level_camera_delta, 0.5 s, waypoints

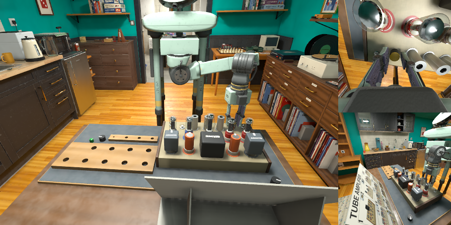R 266 405 651, 0 100 0, -100 0 -10, 31. Base. Camera 514, -1 48 88, 100 2 0

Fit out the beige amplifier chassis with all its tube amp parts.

R500499500500376500500 B500500500
